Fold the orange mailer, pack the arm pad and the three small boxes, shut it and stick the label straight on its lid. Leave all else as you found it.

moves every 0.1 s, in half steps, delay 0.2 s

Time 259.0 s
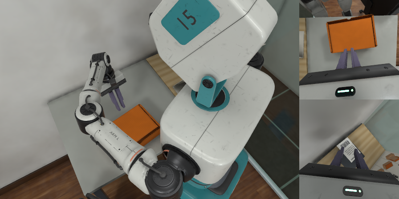C555 R524743524539582543591471472046e559658466 L456740405519595476421500439015e446663347

R480510514494448467500
R477510516494448467500
R475510517494446470500
R478512518495450472500
R485508510497470482500
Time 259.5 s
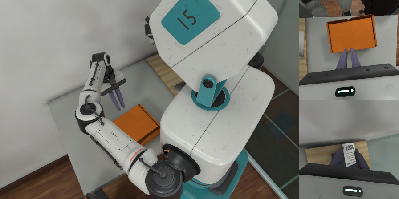C555 R518745527537573558580443520046e554659465 L456740405519595476421500439015e446663347

R495502503498490494500
hold
hold
R512522514
R523542526
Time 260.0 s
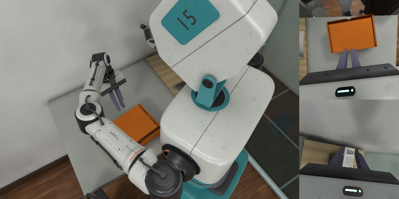C555 R515746529533570563567435536046e553660464 L456740405519595476421500439015e446663347

R524540527
R516526520
R510508510
R506496505501500502496
R504488502
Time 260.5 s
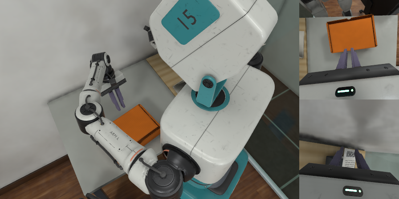C555 R520754534533570563568436536046e554665464 L456740405519595476421500439015e446663347

R502486499500500500486
R499484498
R500488500499500498489
R496490498
R494490499500500500490
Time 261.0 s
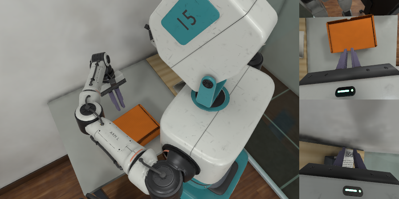C555 R521751535533570563568436536022e555663465 L456740405519595476421500439015e446663347

R496494498
R497496499501500502496
R494496499
hold
hold
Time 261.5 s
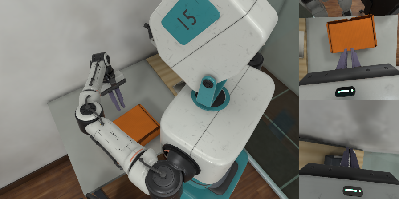C555 R520749534533570563568436536004e555662465 L456740405519595476421500439015e446663347

R500500500500500500495
hold
hold
hold
R517466500
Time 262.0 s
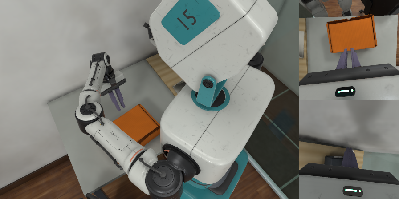C555 R519749534533570563568436536000e555662465 L456740405519595476421500439015e446663347

R532434497499496498500
R525438473491478497500
R507456444485458496500e603472509
R494470424481444494500e605480500
R487478414480438492500
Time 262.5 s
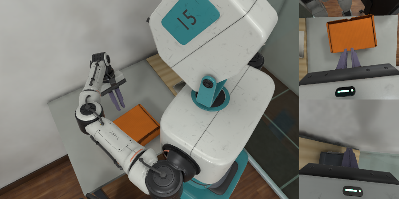C555 R524738530526573564562437547000e573653468 L456740405519595476421500439015e446663347

R484484409478436493500
R482486408475434493500
R483488405477434492500
R485488404478434493500 L499502498502500499503
R485486404475434493500 L494504487511498495500
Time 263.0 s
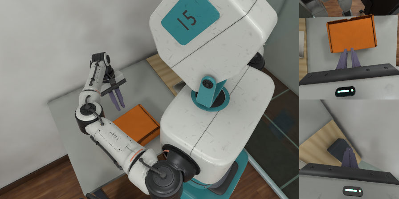C555 R520732505494584554517447583000e597650464 L456740405519595476421500439015e446663347

R486484403475434493500 L489506476520496491496
R487484400478434493500 L485508471524494489500
R484486399478434493500 L485508471523494487495
R472498396481434501500 L488508472523494487500
R456508387485434510500e498496501 L488508472523496487500e465510415
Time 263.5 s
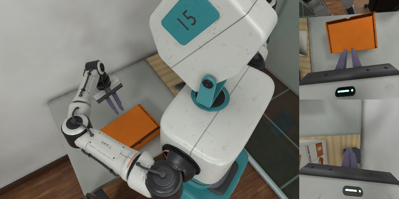C555 R517727478474593525459466585000e608652460 L453741400526596491423515437011e433665329

R447514381489434515500 L487506470524496489500
R442516377490434517500 L487506470524494489500
R442520374491434518500 L485504471523494487500
R442518374490434521500e443492520 L486504473521496488503
R444518373490434521500e428492523 L491504484514498493503
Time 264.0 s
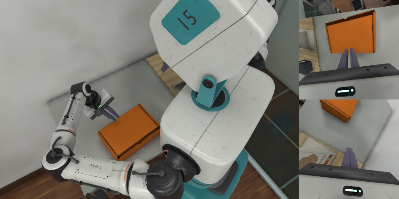C555 R504730446459591493419467548000e602651462 L449743392536592514429537440009e426669306

R442516374490434521500 L497502495505500497503
R445518375489434520500 L500500500499500498495
R448518375491434518500
R450518374492434520500
R450518374490434521500
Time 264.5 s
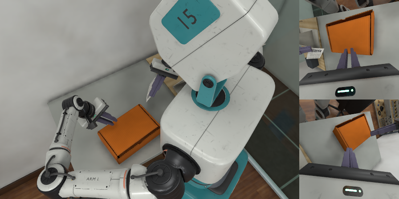C555 R489735411458581458412452495000e577653468 L448743389541589522432545442009e426671300

R451518376490434521500e381562480
R454516384491438518500e387558471
R472508427494462512500
R492502474
hold
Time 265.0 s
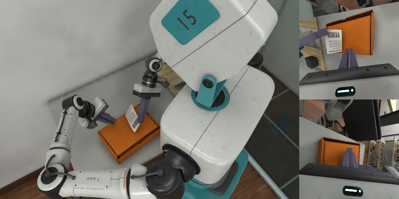C555 R476739378480570432439436453000e549666462 L448743389541589522432545442005e426671300

hold
hold
R498500501
R499500503
R498500504
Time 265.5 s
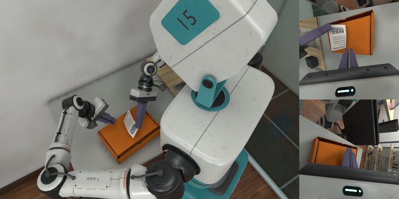C555 R476739377479570432440436453000e549667462 L448743389541589522432545442005e426671300

hold
hold
hold
R498514494502498503500 L511506505
R499528491505498504500 L521512510
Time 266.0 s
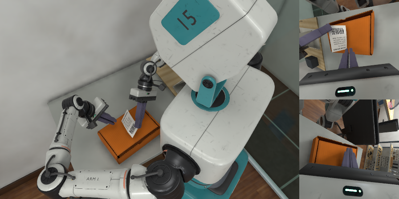C555 R476739378479570432440436453000e549667462 L448743389541589522432545442005e426671300

R504530499 L525514512
R511528509 L522512511
R517528515498500501500 L522512511
R517524515498500504500 L522512511
R515524514498500504500 L522512511
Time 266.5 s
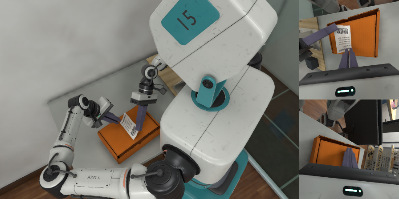C555 R477746378478571433441436451000e551671462 L453746391541589522432545442005e427673303

R512524511498500504500 L525512512
R510522508497500502500 L524512510
R506520505497500502500 L521510510
L512506506
R500504500
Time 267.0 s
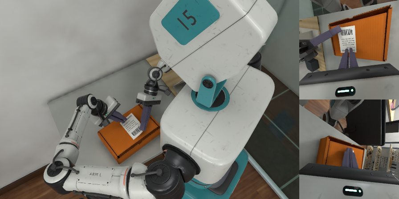C555 R481753381476568431443432453000e556676462 L460750394541589522432545442005e428675306

L500500500
hold
hold
hold
R502498499
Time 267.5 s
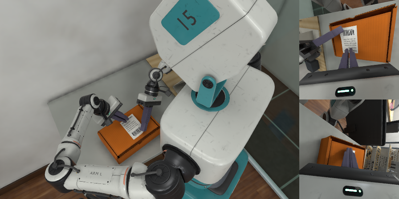C555 R481754381476568431444432453000e556676462 L461750395541589522432545442005e428676307

hold
hold
hold
L509516506
R500500500500500500514 L518530512
R500500500500500500507 L516530509e506508515
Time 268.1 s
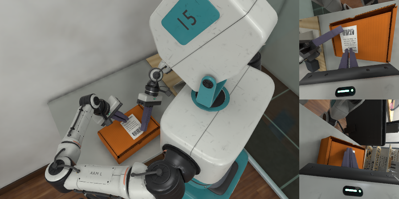C555 R481754381476568431444432453000e556676462 L461750395541589522432545442005e428676307

R500500500500500500509 L507522503
L500512500
R501500497 L500512500
hold
R501498502500500500506
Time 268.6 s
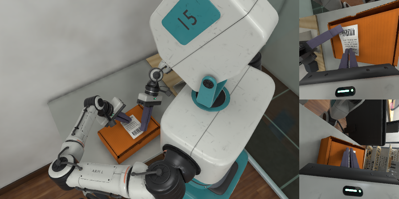C555 R481754381476568431444432453004e556676462 L464755397541589522432546442004e429678309

R507488507
R516476513500500500508
R528460522502500499500
R540450533508502497521e541448518
R556450549523504491500
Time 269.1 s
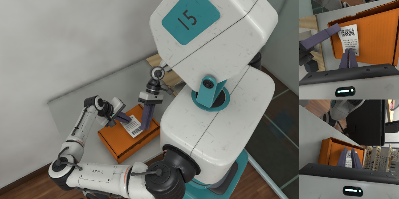C555 R484750383476568431444432453018e561672464 L464755397541589522432546442004e429678309

R566454561537506484521
R571456568544508479500
R567460565542508480500
R541476542527506486500
R513494515510502493500
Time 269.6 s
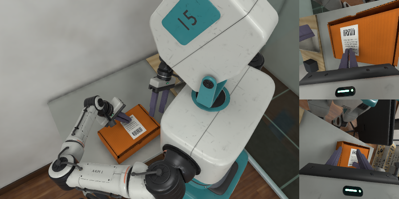C555 R501736398481588455434455440060e574651467 L463755397541589522432546442004e429678309

hold
hold
hold
hold
L501496497496500505500
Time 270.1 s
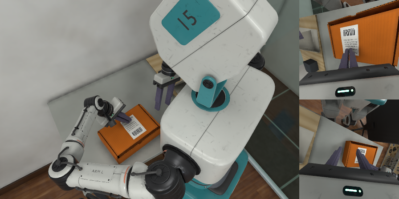C555 R504734401484592463431463438060e574649467 L463755397541589522432546442004e429678309

L504484495491502511504
L509486489485502517500
L513498484481502525504
L512508479479504529500
L512508479479504529500
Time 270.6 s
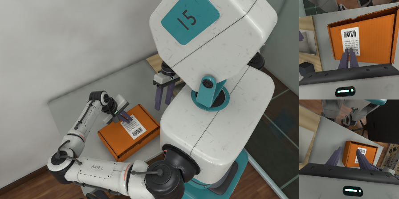C555 R504734402484592463431463438060e574649467 L465753394528595512427530439008e429672315

L512506479479502529500
L512506479480502528500
L509518484488502518505
L504526492e507502514
R500500500 L502520496500500500497e502504503
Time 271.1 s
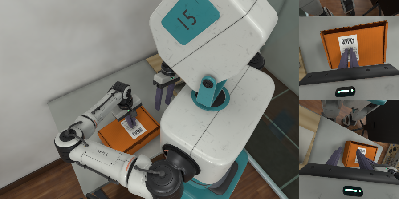C555 R504734402484592463431463438060e574649467 L469756389504600495421500438013e433668328

L502514496
L503502493
L508488487498500497500
L523488470
L535498456
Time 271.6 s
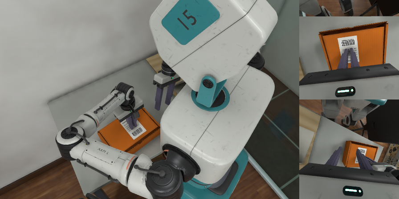C555 R504734402484592463431463438060e574650467 L469756388504600495421500438010e433667328

L526518467
L511528488
L503520498
L503516498499500498520
L502502496
